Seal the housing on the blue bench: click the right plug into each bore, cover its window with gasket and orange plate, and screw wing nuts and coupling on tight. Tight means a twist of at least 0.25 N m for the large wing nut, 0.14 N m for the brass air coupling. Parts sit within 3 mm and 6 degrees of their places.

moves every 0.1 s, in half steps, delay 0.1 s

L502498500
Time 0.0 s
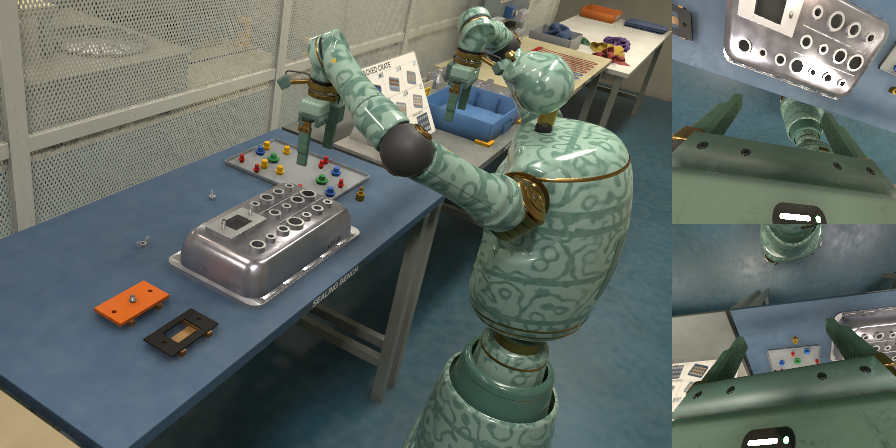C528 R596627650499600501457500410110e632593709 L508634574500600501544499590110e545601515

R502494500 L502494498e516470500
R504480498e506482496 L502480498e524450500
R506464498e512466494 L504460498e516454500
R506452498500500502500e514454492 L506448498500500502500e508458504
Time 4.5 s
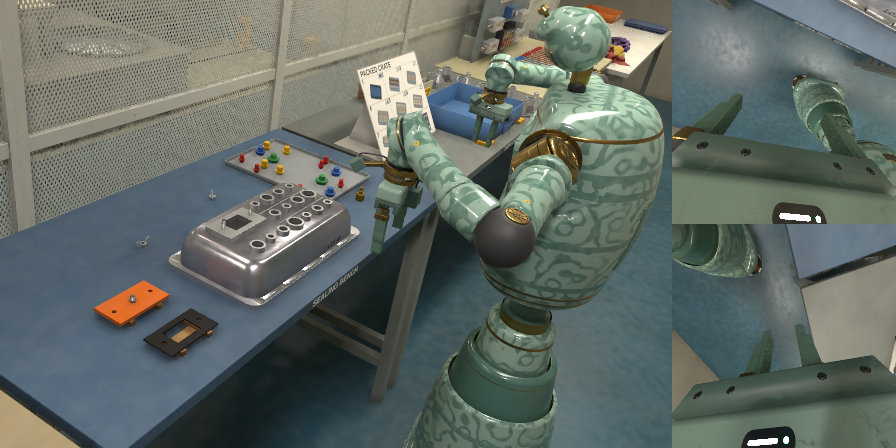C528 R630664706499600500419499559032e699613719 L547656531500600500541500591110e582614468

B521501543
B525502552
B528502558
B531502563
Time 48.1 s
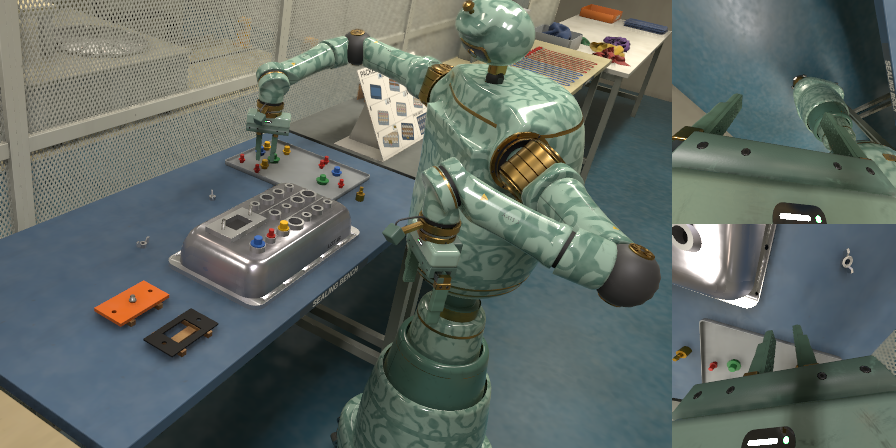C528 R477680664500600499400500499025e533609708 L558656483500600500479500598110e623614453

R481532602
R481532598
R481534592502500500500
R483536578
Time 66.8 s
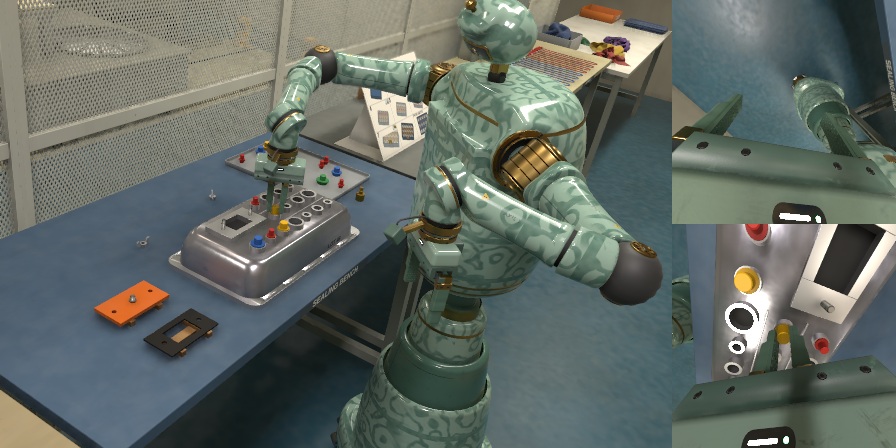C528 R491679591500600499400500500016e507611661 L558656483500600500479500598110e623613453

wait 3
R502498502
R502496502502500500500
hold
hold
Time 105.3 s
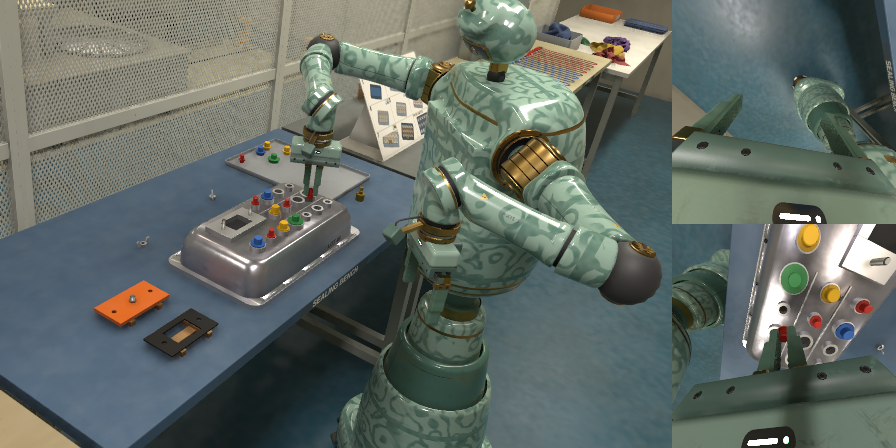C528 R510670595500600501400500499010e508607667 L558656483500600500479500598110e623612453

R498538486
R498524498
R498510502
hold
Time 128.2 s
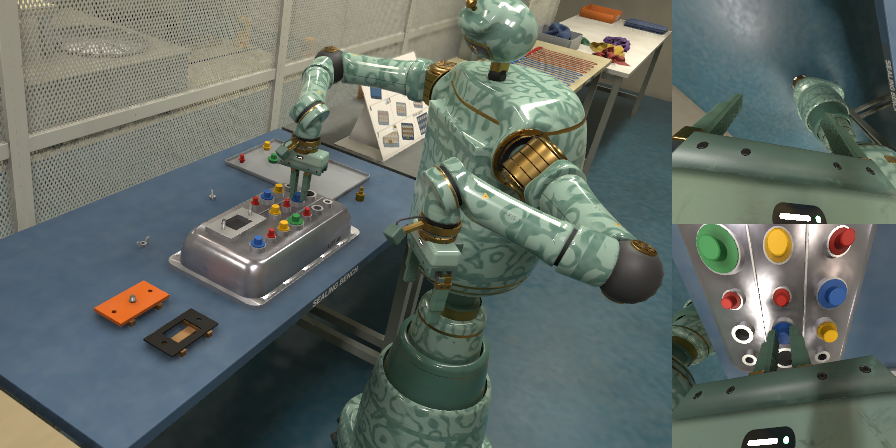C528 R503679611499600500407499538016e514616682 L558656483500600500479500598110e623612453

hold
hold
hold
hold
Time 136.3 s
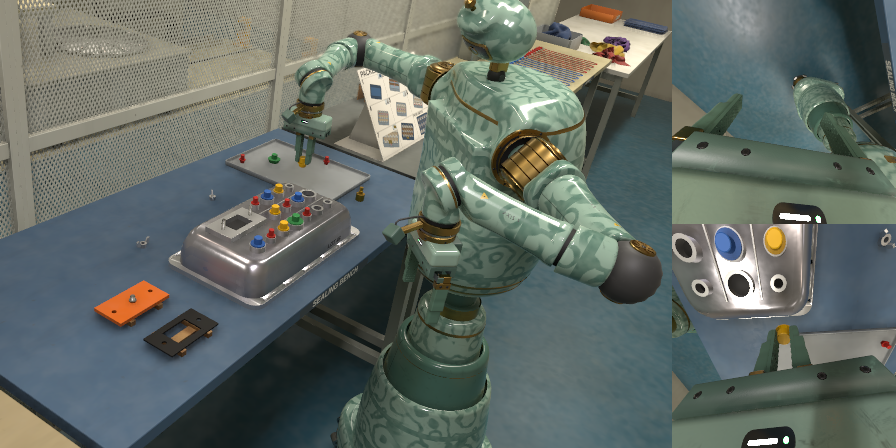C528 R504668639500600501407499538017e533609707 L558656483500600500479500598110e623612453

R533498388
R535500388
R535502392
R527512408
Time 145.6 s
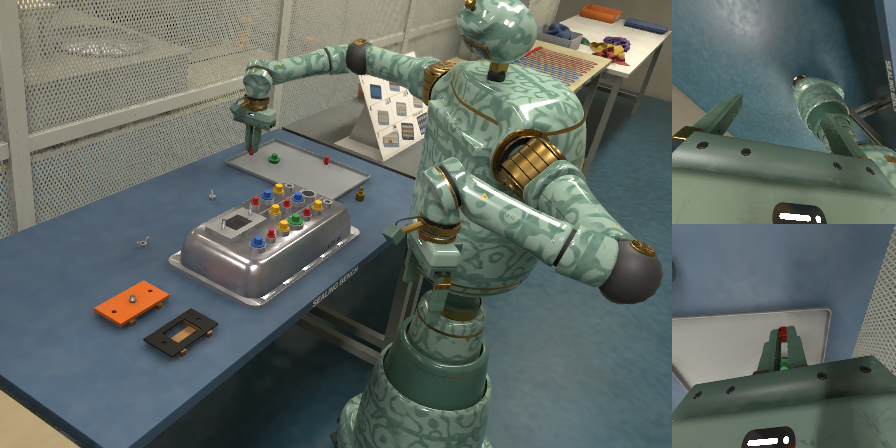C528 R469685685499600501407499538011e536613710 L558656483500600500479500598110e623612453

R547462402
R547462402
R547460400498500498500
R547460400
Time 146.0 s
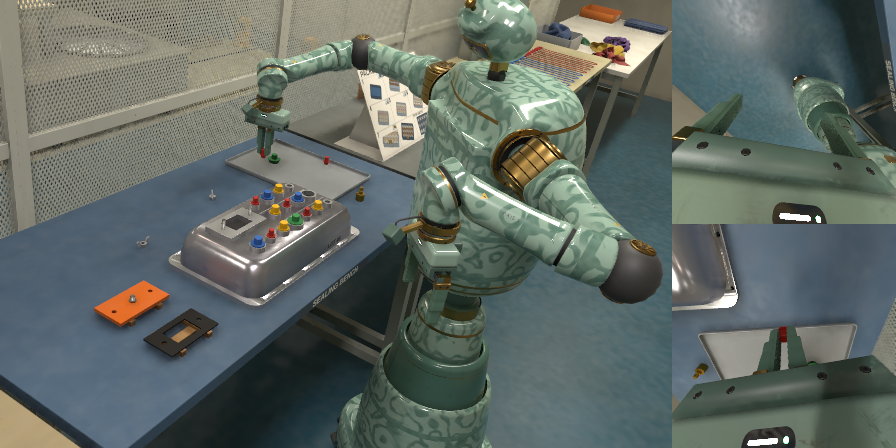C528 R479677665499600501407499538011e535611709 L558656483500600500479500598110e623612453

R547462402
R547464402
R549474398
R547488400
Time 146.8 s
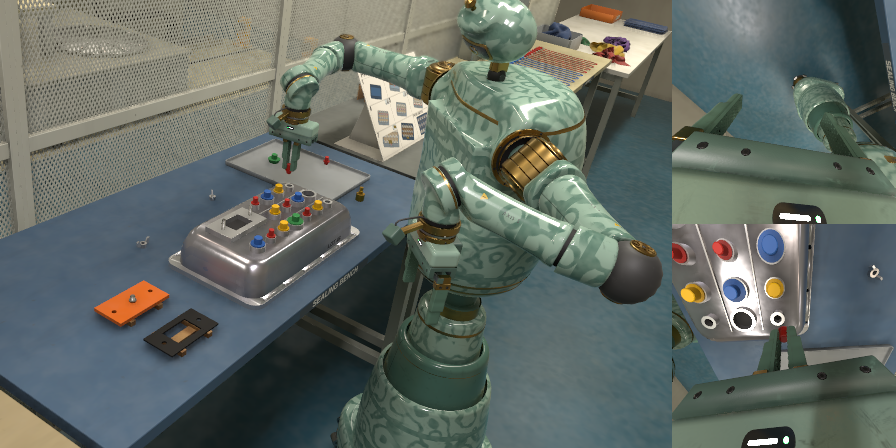C528 R497672629500600501407499538011e522611696 L558656483500600500479500598110e623612453

R502526498
hold
hold
hold
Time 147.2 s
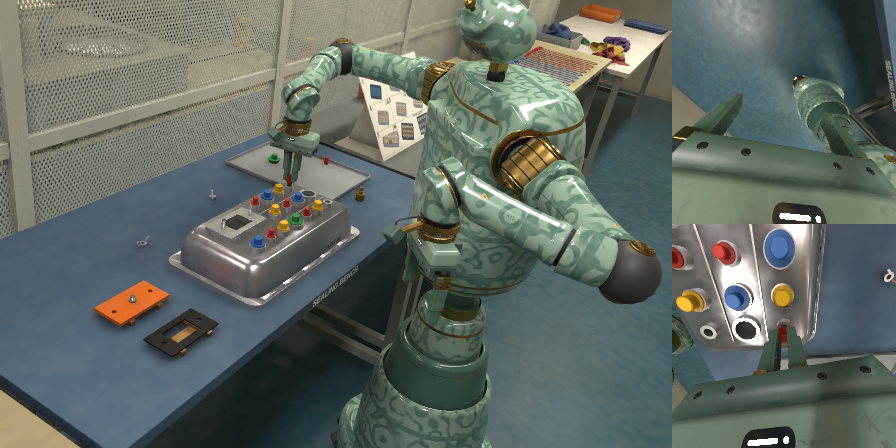C528 R497676628500600500407500538011e522613696 L558656483500600500479500598110e623612453

R500500502
hold
R500504502
R500508500
R502512500
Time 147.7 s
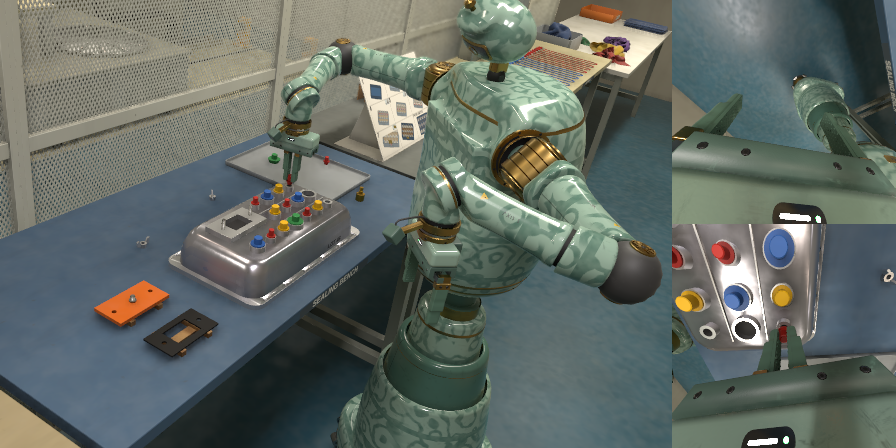C528 R497677628500600500407500538011e522613696 L558656483500600500479500598110e623612453

R502512500
R500510500
R500512500
R500512500
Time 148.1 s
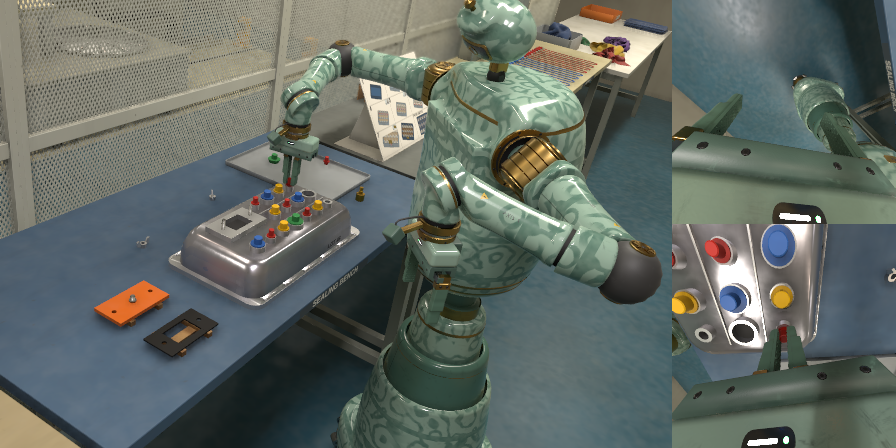C528 R497679628500600500407500538011e522614696 L558656483500600500479500598110e623612453

R502514500
R502518500
R502524500
R502528500
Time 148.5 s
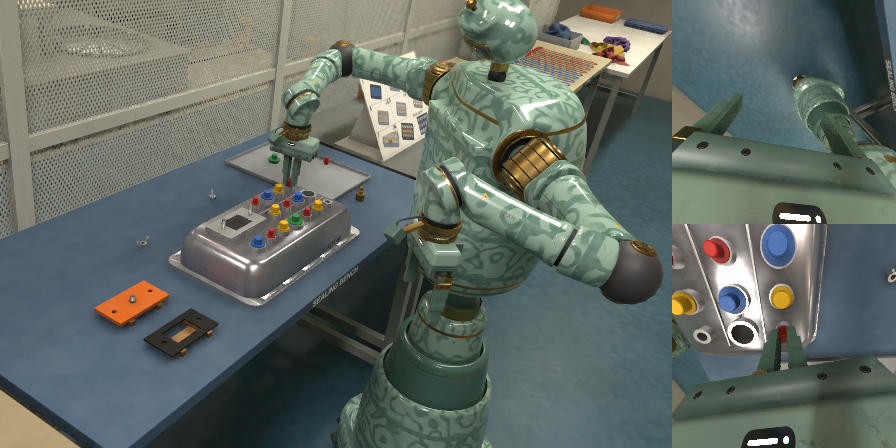C528 R497679628499600500407499538011e522615696 L558656483500600500479500598110e623612453

R498500500
R500500500
hold
hold
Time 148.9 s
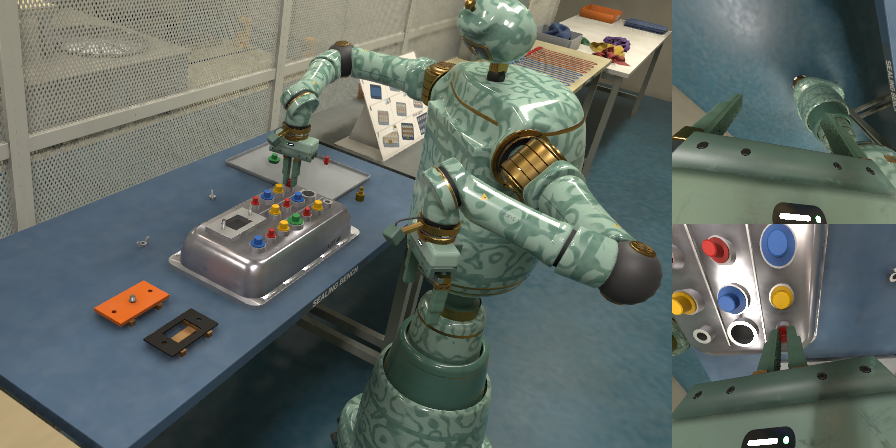C528 R497679628500600500407500538011e522615696 L558656483500600500479500598110e623612453

hold
hold
R500498500
R500496500
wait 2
R500496500500500500512
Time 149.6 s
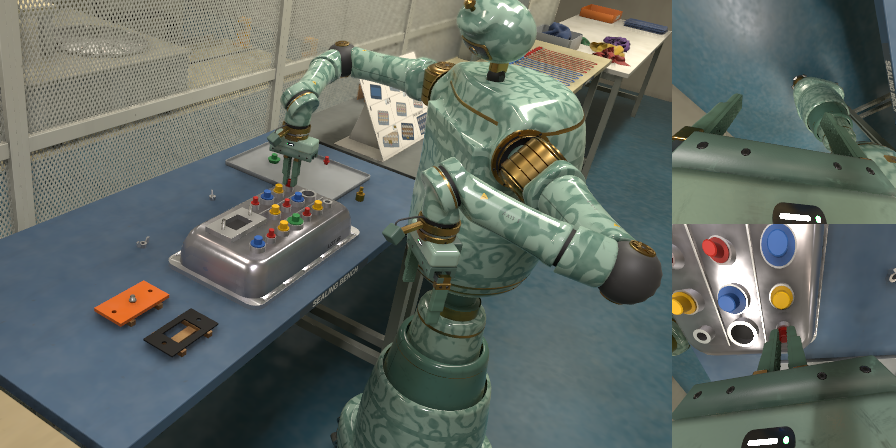C528 R497679628500600500407500538011e522615696 L558656483500600500479500598110e623612453

hold
hold
R502494500
R502474502
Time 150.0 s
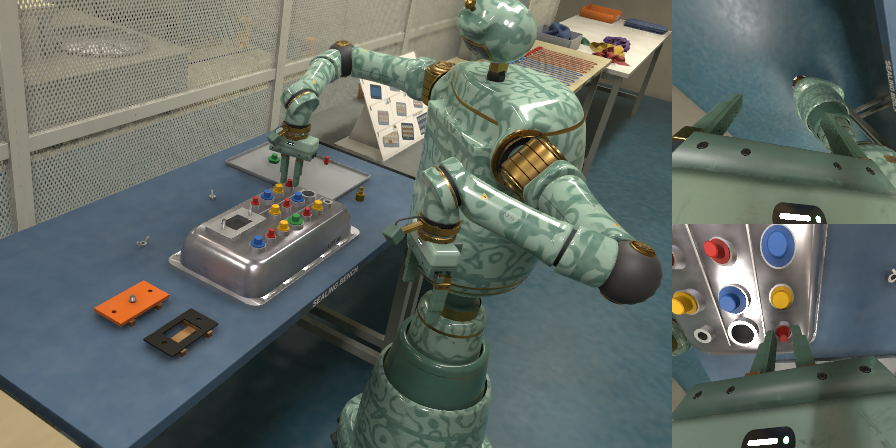C528 R497679628499600500407500538023e522614696 L558656483500600500479500598110e623612453

R498454510500500500510
R492458544
R489474578
R485494598
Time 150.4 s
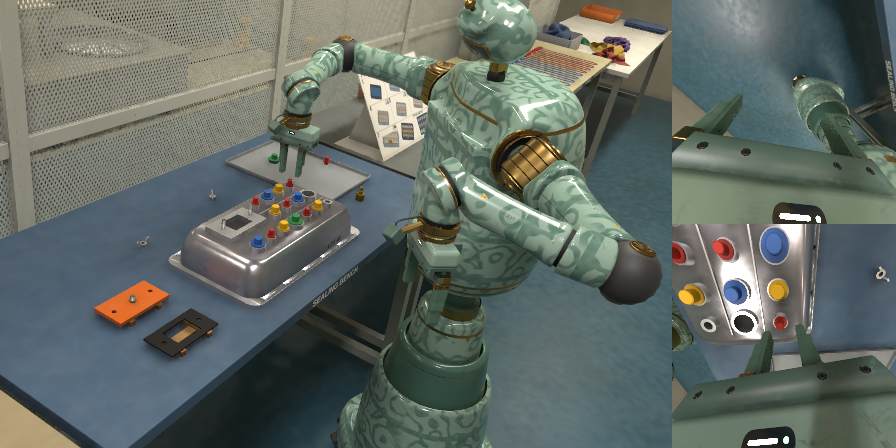C528 R496672632499600500407499538033e525611699 L558656483500600500479500598110e623612453

R483506606
R483516606
R485522602
R483526604
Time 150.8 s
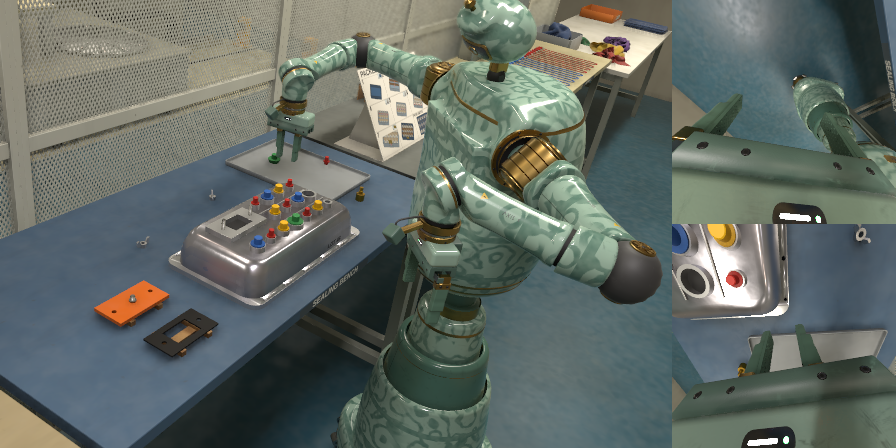C528 R492673656500600499407500538033e540611713 L558656483500600500479500598110e623612453

R483528604
R483528604
R485528604502500500500
R485526602
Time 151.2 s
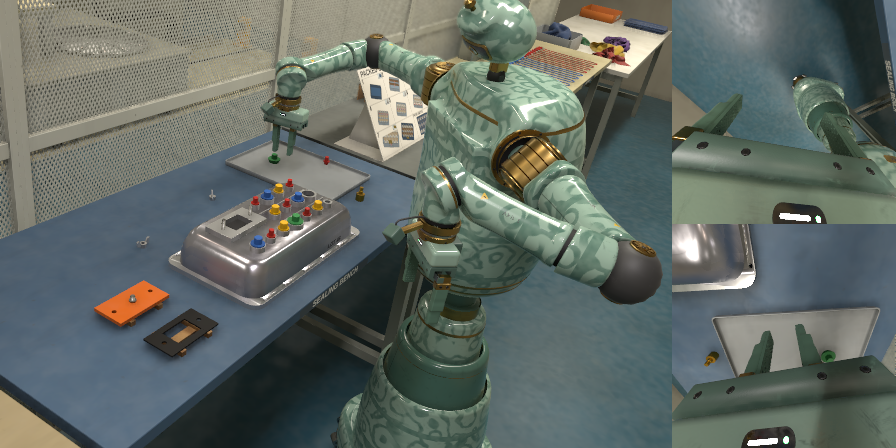C528 R489678675500600499407500538033e547612717 L558656483500600500479500598110e623612453

R483528604
R483526602
R483528602
R485530592
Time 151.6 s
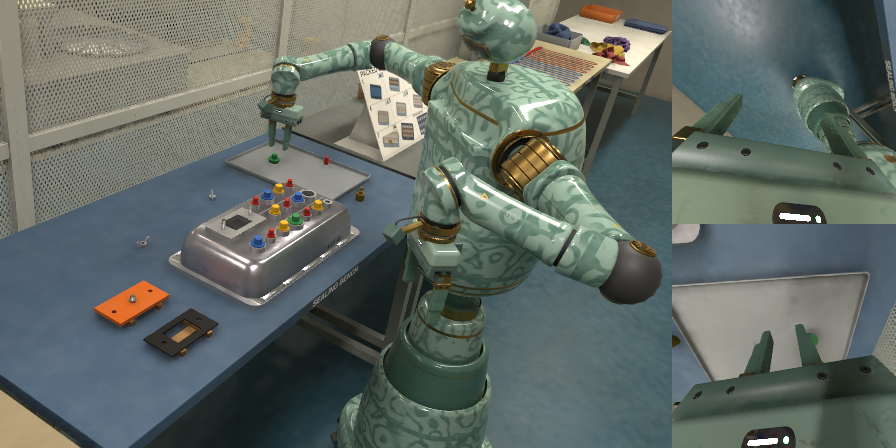C528 R484685700500600499407501538033e552613720 L558656483500600500479500598110e623612453

R487534578
R492538550
R496540522
R498526506
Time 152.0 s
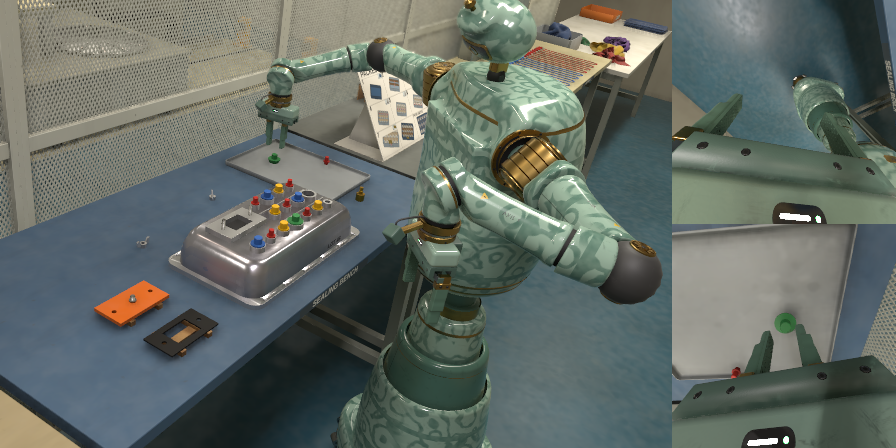C528 R482693714500600499407501538033e550615719 L558656483500600500479500598110e623612453

hold
hold
hold
hold
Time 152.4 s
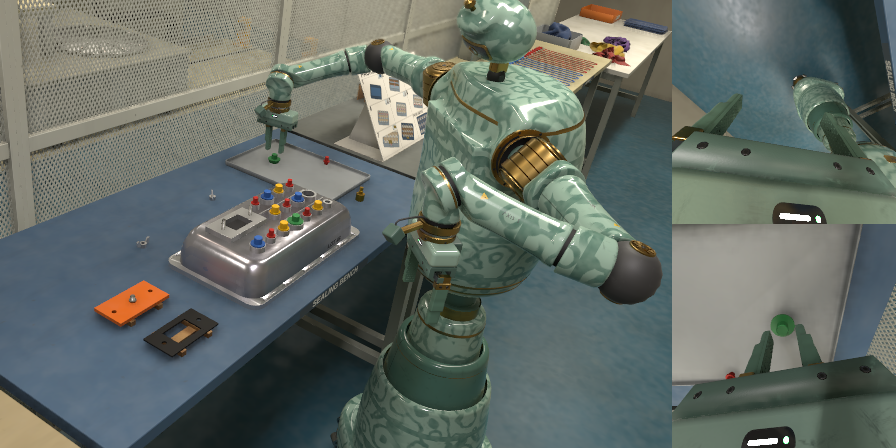C528 R482695714500600500407500538033e550615718 L558656483500600500479500598110e623612453

R502508500500500500495
R504516500
R504520500
R502518500
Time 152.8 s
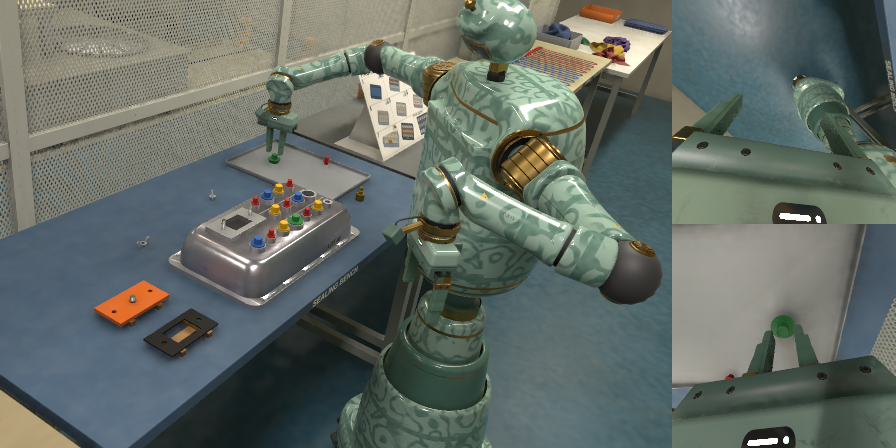C528 R482697714500600500407500538028e550615718 L558656483500600500479500598110e623612453

R502514500
R502512500
R502510500e494496498
R500510500
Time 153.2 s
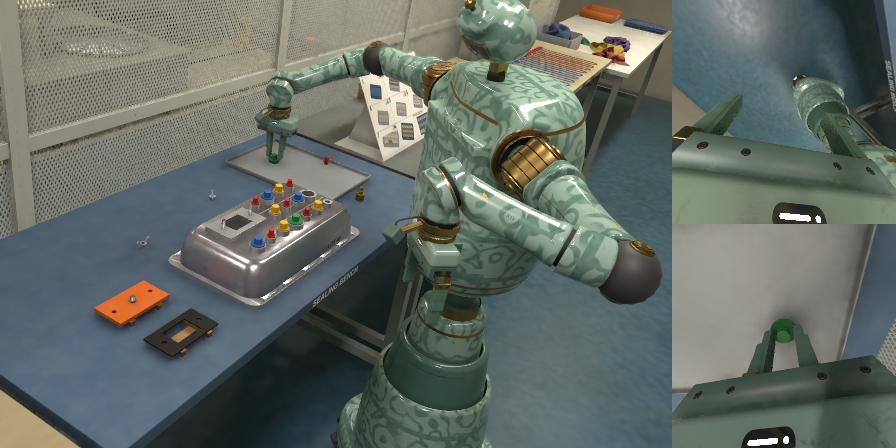C528 R483701714500600500407500538028e549616718 L558656483500600500479500598110e623612453

hold
hold
R502502500500500500473
hold
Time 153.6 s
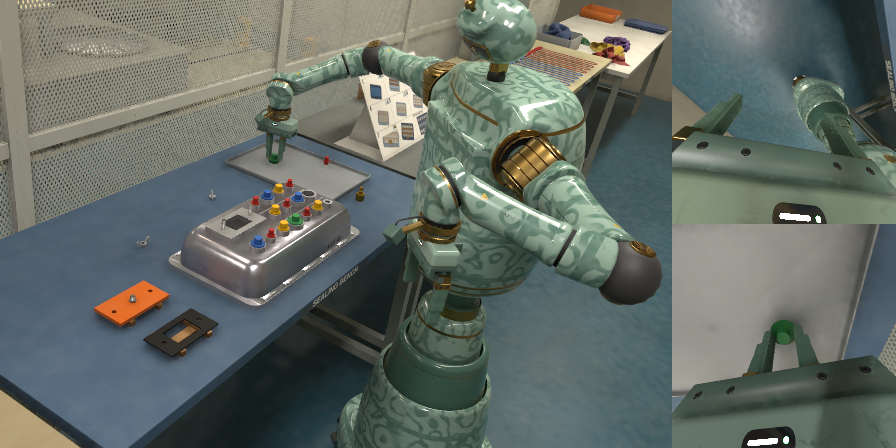C528 R482701714500600500407500538028e548616717 L558656483500600500479500598110e623612453

hold
hold
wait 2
R502476498
R504450488
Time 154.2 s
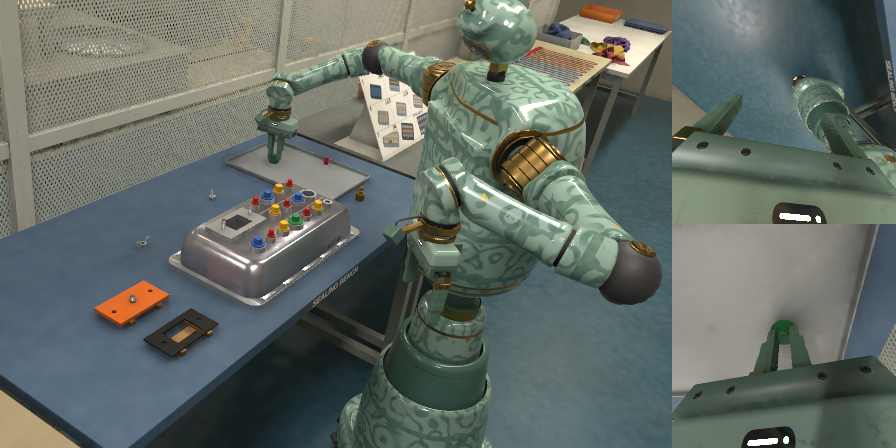C528 R482700714500600500407500538016e549615718 L558656483500600500479500598110e623612453

R512440458
R521448426
R525454406
R527460398
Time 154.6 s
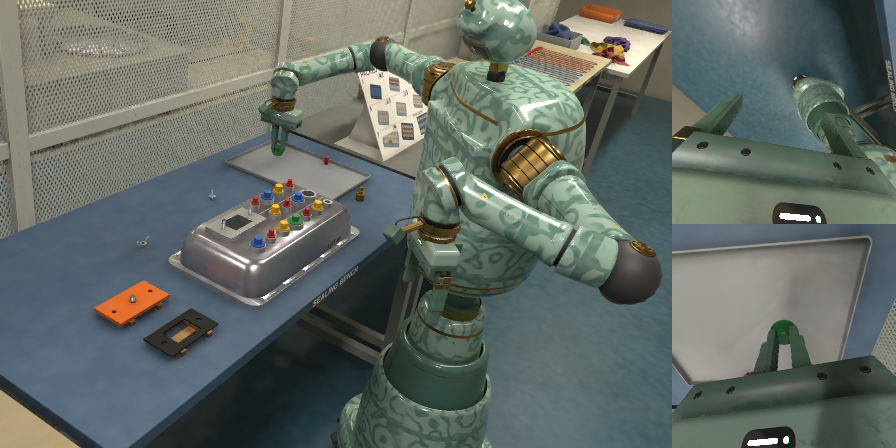C528 R486688701499600501407499538016e553613720 L558656483500600500479500598110e623612453

R529464396
R531466396
R529464394
R529464394
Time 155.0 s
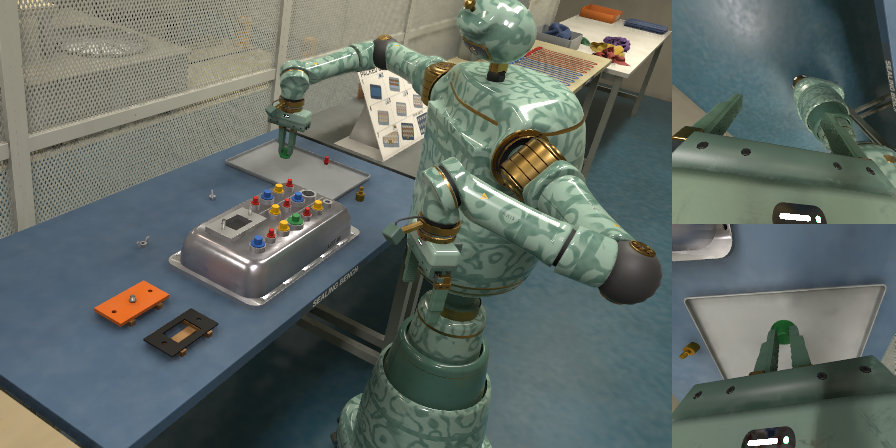C528 R493681679499600501407499538016e552612719 L558656483500600500479500598110e623612453

R529464394
R529464396e456490476
R529464394e448488470
R529466394
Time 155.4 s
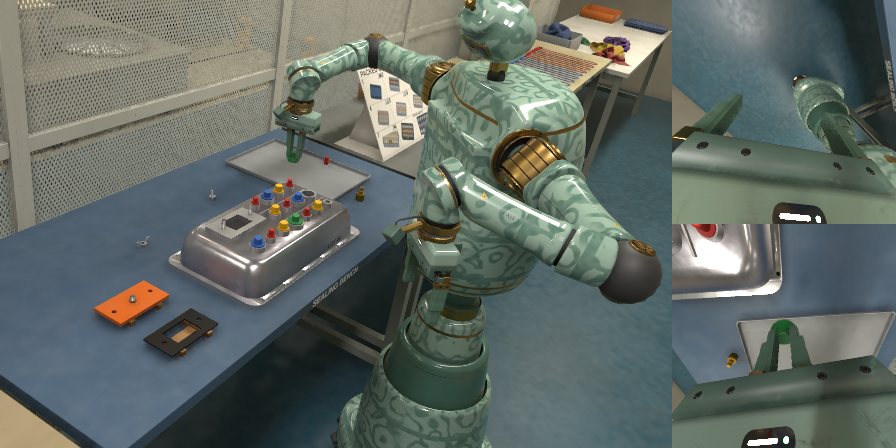C528 R499673657499600501407499538016e543610714 L558656483500600500479500598110e623612453

R531472394
R529476394
R529484392
R531494394
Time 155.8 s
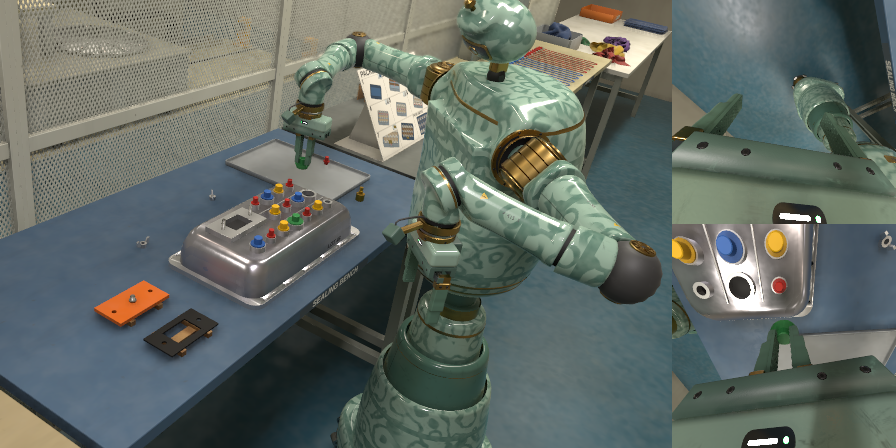C528 R505668635500600501407499538016e528610703 L558656483500600500479500598110e623612453

R525510414
R519526438
R510536466
R504538488
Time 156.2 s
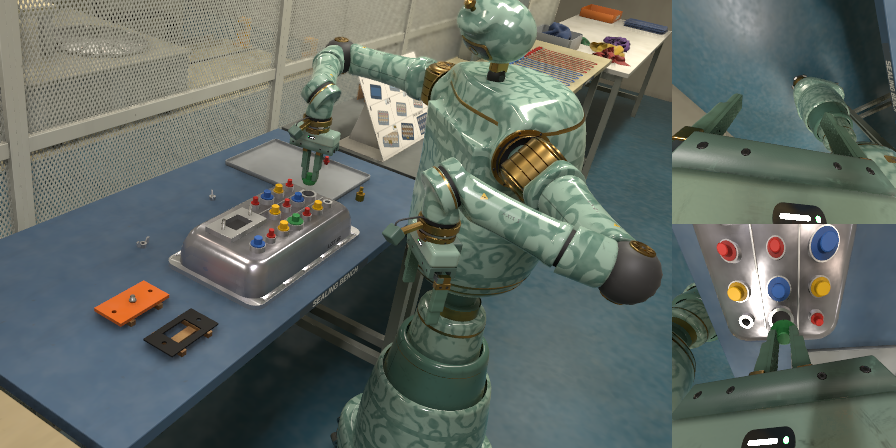C528 R509673621500600501407500538016e519613692 L558656483500600500479500598110e623612453

R502524500
hold
R500500500
hold
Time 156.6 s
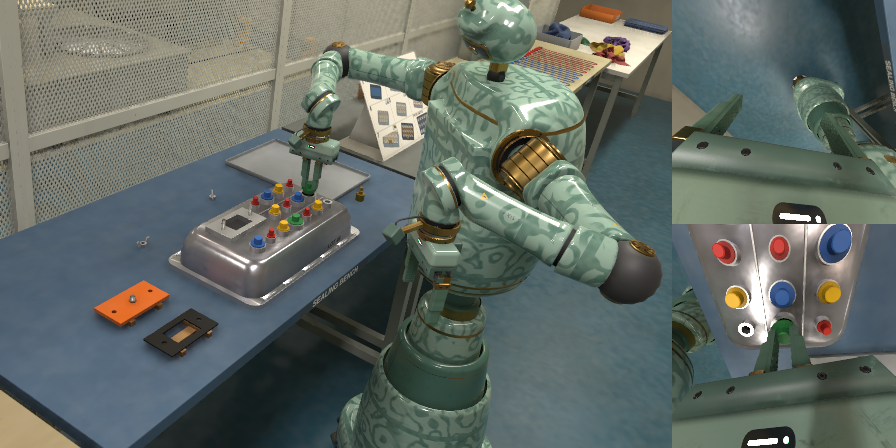C528 R509676621500600500407500538016e519615692 L558656483500600500479500598110e623612453

hold
R502500502
R502502502
R500506502
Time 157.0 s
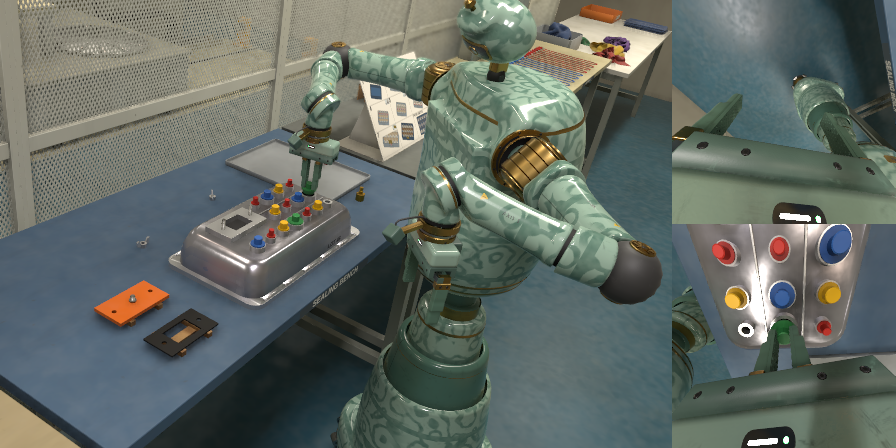C528 R509676621500600500407500538016e520615692 L558656483500600500479500598110e623612453

R500510500
R500512500
R500512500
R500510500
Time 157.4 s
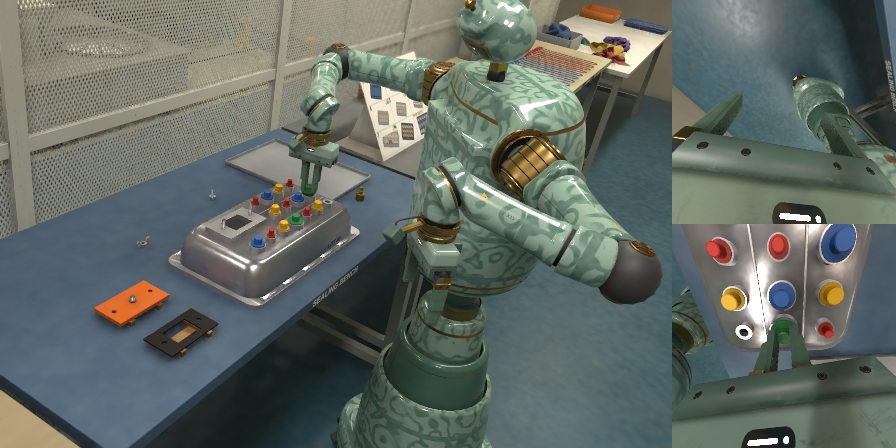C528 R509679621500600500407500538016e520616692 L558656483500600500479500598110e623612453

R502510500
R502512500
R502516500
R502520500
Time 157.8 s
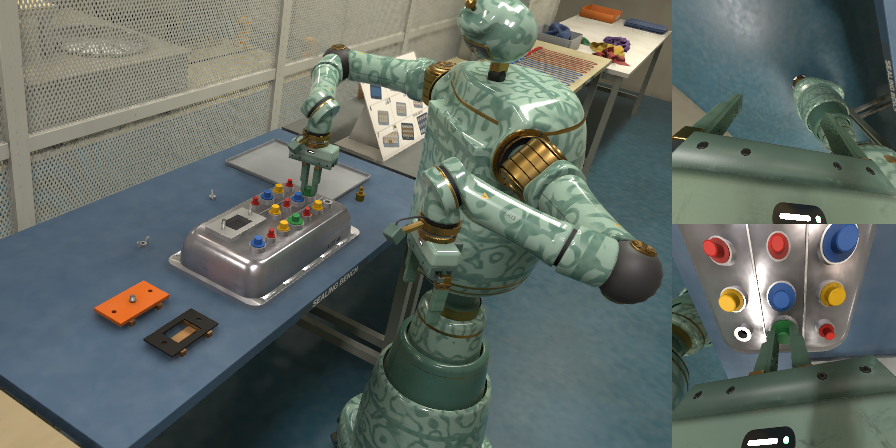C528 R509679621499600500407499538016e520617692 L558656483500600500479500598110e623612453

R502526500
R498500500500500500500
R500498500
hold
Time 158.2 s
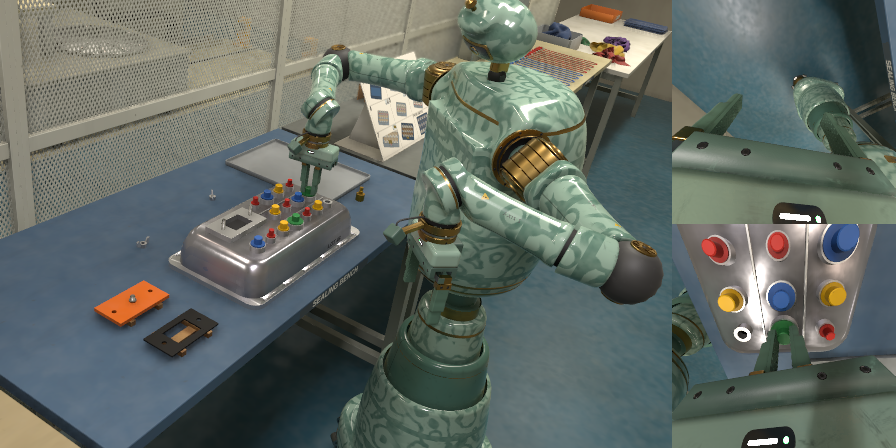C528 R509680621499600500407499538016e520617692 L558656483500600500479500598110e623612453

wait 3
R500496500500500498500
hold
R500494500
hold
hold
R500496500500500500512
hold
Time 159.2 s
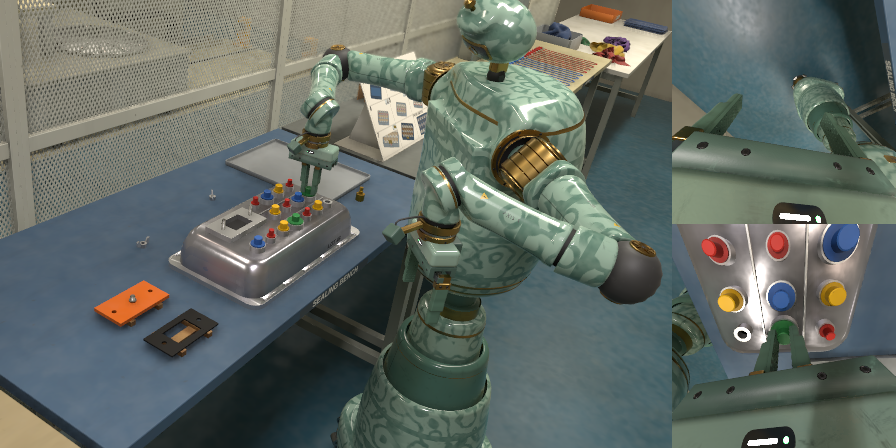C528 R509680621500600500408500538016e520617692 L558656483500600500479500598110e623612453

hold
R502494500
R502474504
R502454512
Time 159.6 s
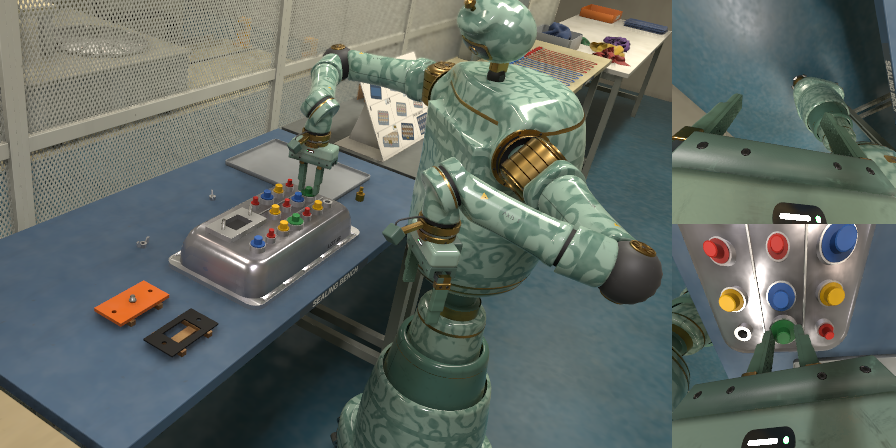C528 R509678621500600500407500538028e520615693 L558656483500600500479500598110e623612453

R506458546
R513478582500500498497
R517498604
R515510610
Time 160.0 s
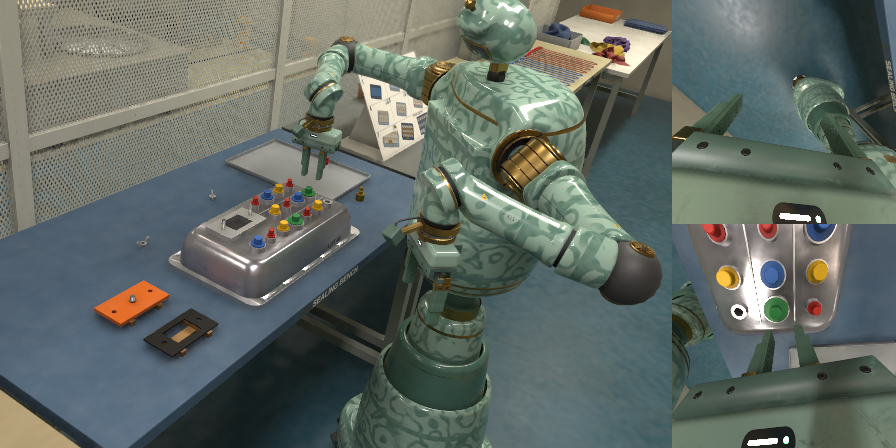C528 R511671632500600500407500538025e531612705 L558656483500600500479500598110e623612453

R515518610
R515520608
R517522608
R517522608
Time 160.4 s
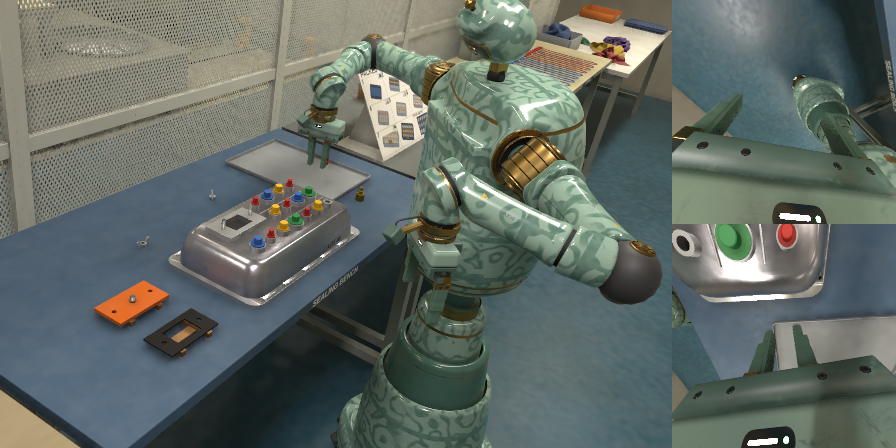C528 R513675656500600500407500538025e552612720 L558656483500600500479500598110e623612453

R515522608
R515522610
R515522608
R515522608
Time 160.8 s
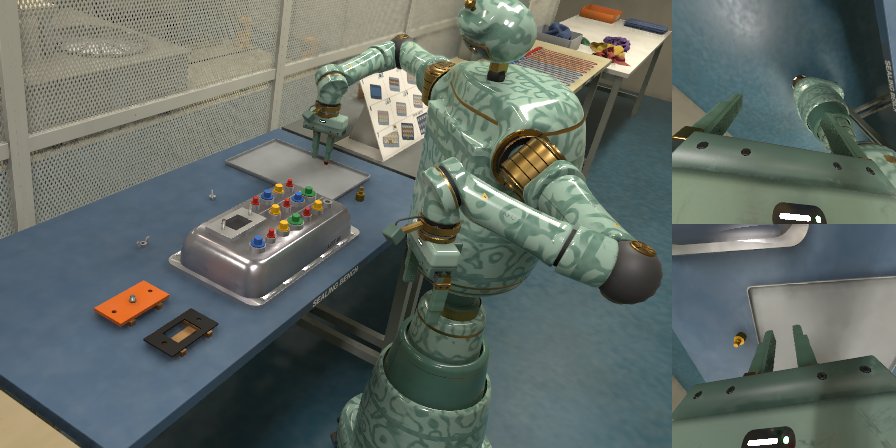C528 R517680679500600500407501538025e572610725 L558656483500600500479500598110e623612453

R515522606e568496507
R515522608e562500503
R515522608
R515522608
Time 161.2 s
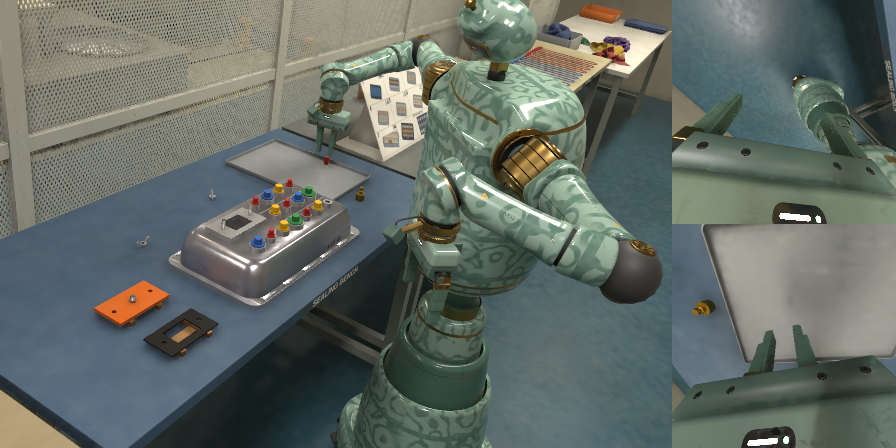C528 R519685701501600500407501538025e585609726 L558656483500600500479500598110e623612453

R513524600
R513530586502500502500
R509538556e504508500
R504540526
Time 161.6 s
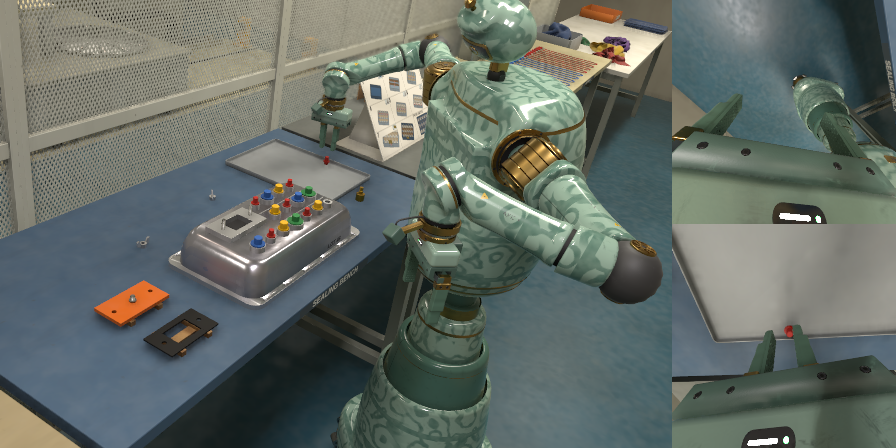C528 R522691721500600500407500538025e589608726 L558656483500600500479500598110e623612453

R500524506
R500508502
hold
hold
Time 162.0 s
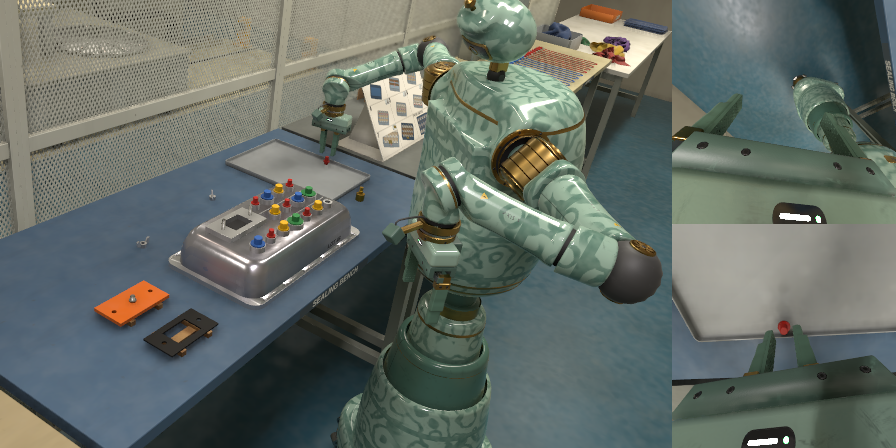C528 R522695723500600500407500538025e588609726 L558656483500600500479500598110e623612453

R502506500500500500491
R502514502
R502518502
R502518502
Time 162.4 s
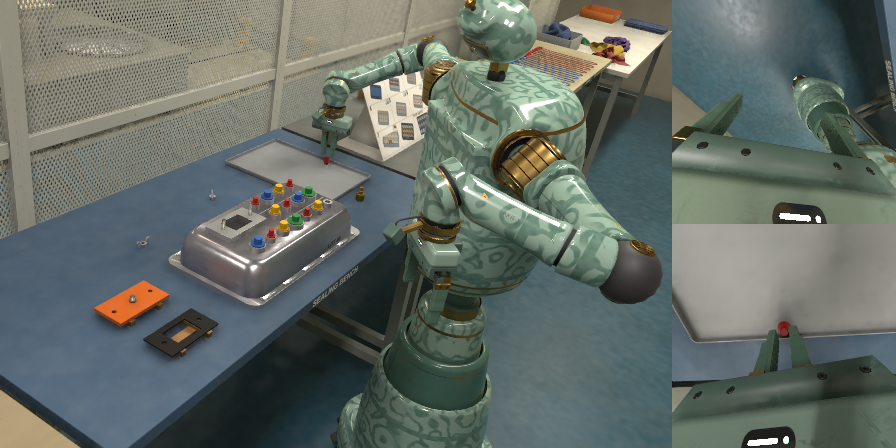C528 R522697723500600500407500538016e587609726 L558656483500600500479500598110e623612453

R500516502
R500512500
R500510498
R500510500
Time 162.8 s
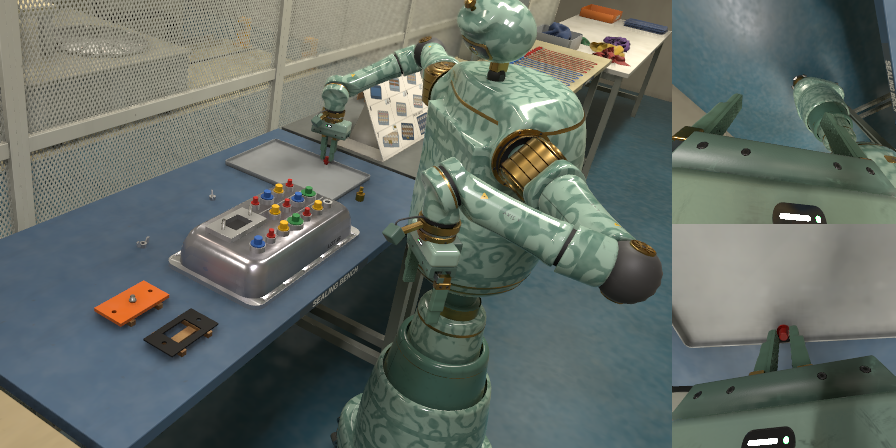C528 R522701723500600500407500538016e585610726 L558656483500600500479500598110e623612453

R500506500
hold
hold
R502502500500500500484
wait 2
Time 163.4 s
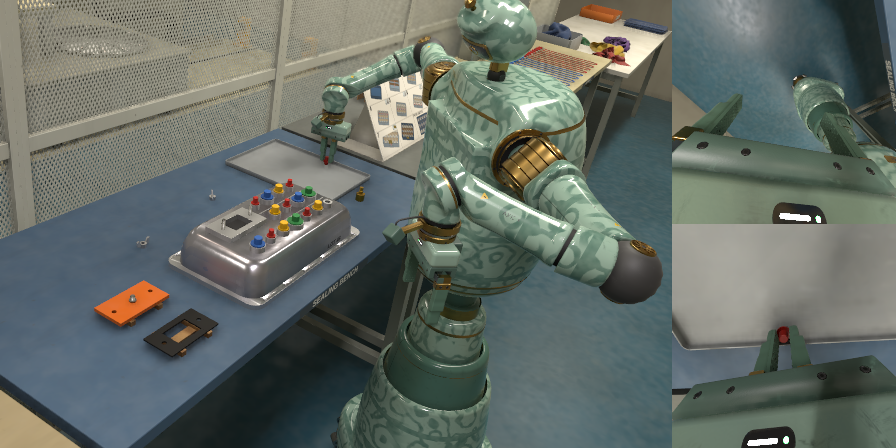C528 R522702723500600500407500538016e585610726 L558656483500600500479500598110e623612453

hold
hold
R500502500
hold
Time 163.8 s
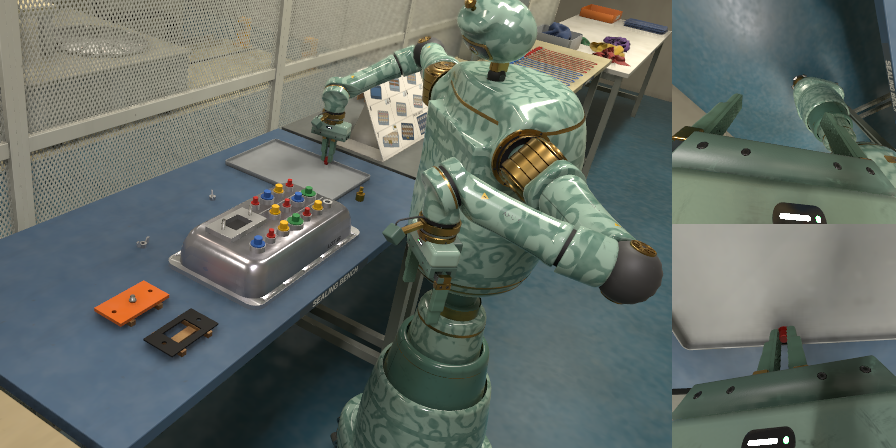C528 R522702723500600500407500538011e585610726 L558656483500600500479500598110e623612453

hold
R500474498
R500450488
R498444456e520494500
R495452422e506500500
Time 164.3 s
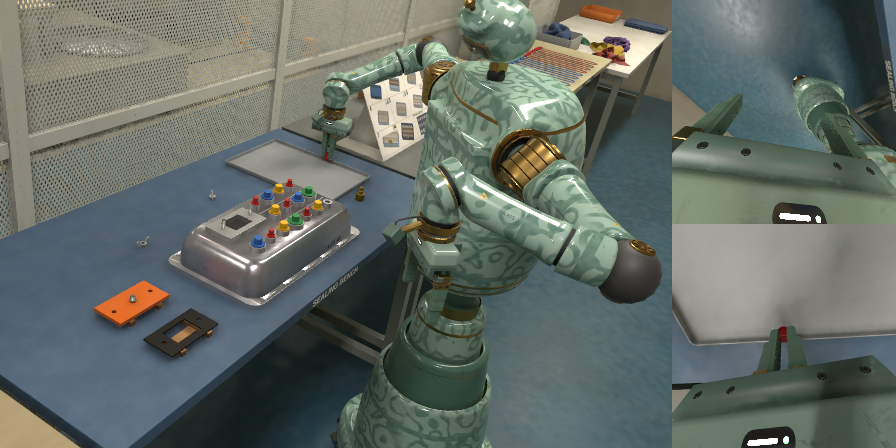C528 R522695721500600500407499538011e588609726 L558656483500600500479500598110e623612453

R493460400e488500500
R495468392e474500500
R495470390e464504500
R495470390e456508500
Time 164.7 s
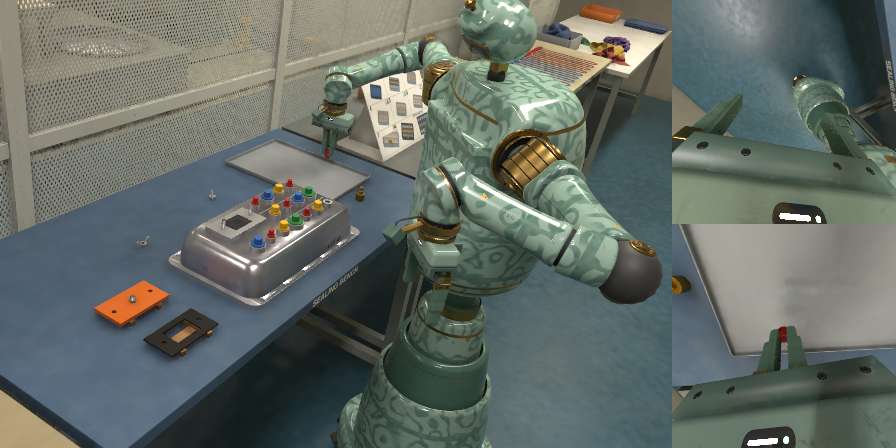C528 R521687700500600501407499538011e584609726 L558656483500600500479500598110e623612453

R495470390
R493470390
R493472390
R495472390
